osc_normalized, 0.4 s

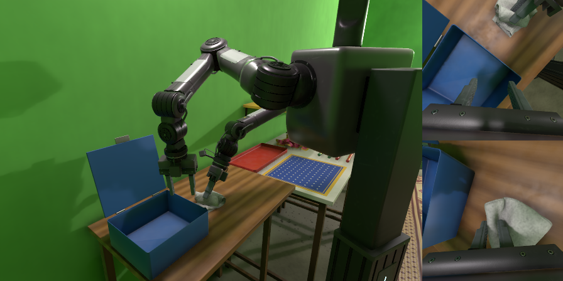R 345 296 872, -11 50 -86, 72 -55 -42, 19. L 237 429 981, 3 -11 -99, -53 -84 7, 58. Base. Camera -412 636 1372, 86 -41 -31, -43 -90 -1

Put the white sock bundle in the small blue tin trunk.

[-0.131, 0.072, 0.041, 0.118, 0.163, 0.033, 0.46, -0.001, -0.006, 0.001, 0.001, 0.000, 0.007, -1.00, 0.000, 0.000, 0.000]
